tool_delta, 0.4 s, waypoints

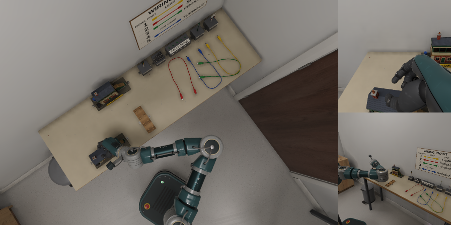R -325 1085 -77, -61 70 -37, -50 2 87, 12, tips 15 29 124, 15 68 125, 6 43 74, -10 40 66, -21 39 59. Base. Camera 1277, 0 99 10, 100 0 0

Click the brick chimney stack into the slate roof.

R511501530500499498503t500497500i500500501m500501500r500500501l500499500 B500500500
